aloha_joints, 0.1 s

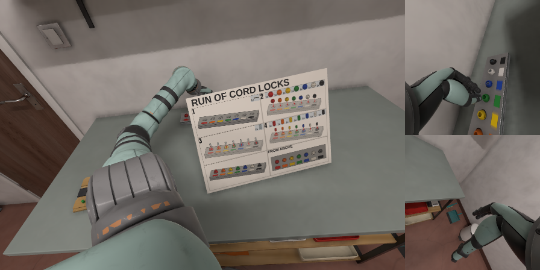R joints 107 83 -68 133 -128 100 -134, 429 -185 278, 0 0 -100, 100 0 0, 81, tips 13 -10 103, 18 89 104, 3 90 105. L joints -1 63 35 79 84 -83 20, 389 688 66, 0 -1 -100, -92 -39 1, 0, tips 13 -32 104, 20 -44 106, 6 -45 105. Torso joints 228. Base. Head 62 39. Camera 107 77 517, 26 68 -68, 88 -46 -13
[-0.021, 1.103, 0.613, 1.385, 1.474, -1.444, 0.355, 0.00, 0.013, -0.032, 0.104, 0.020, -0.044, 0.106, 0.006, -0.045, 0.105, 1.864, 1.443, -1.190, 2.316, -2.236, 1.745, -2.341, 1.00, 0.013, -0.010, 0.103, 0.018, 0.089, 0.104, 0.003, 0.090, 0.105, 0.228, 0.000, 0.000, 0.000, 1.091, 0.688]

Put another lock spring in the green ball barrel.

[-0.018, 1.098, 0.610, 1.384, 1.465, -1.435, 0.350, 0.00, 0.013, -0.033, 0.104, 0.020, -0.043, 0.105, 0.006, -0.044, 0.105, 1.863, 1.442, -1.190, 2.315, -2.236, 1.745, -2.341, 1.00, 0.013, -0.010, 0.103, 0.018, 0.089, 0.104, 0.003, 0.090, 0.105, 0.228, 0.000, 0.000, 0.000, 1.089, 0.687]
